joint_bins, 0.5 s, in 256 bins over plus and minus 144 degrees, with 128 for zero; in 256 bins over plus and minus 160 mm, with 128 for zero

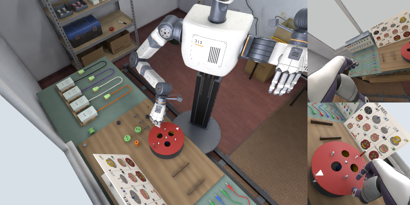R joints 3 40 -47 130 -1 -76 55, 382 -141 119, 2 1 -100, 100 9 2, 11, tips 16 28 123, 16 64 124, 6 44 73, -10 40 65, -21 39 59. L joints 129 88 -58 143 119 -110 60, 250 300 569, 0 0 -100, -100 0 0, 96, tips 15 12 123, 21 -106 124, 4 -106 125, -13 -107 122, -28 -104 102. Torso joints 826. Base. Camera 908 164 1177, -49 -32 -81, -46 89 -7

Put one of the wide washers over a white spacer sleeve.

131 144 128 123 148 150 112 45 127 123 130 127 134 130 128 128 128 128 128 129 128 128 128 128 128 128 128 128 128 128 255 128 128 128 128 128 128 128 128 128 128 128 128 128 128 128 128 128 128 128
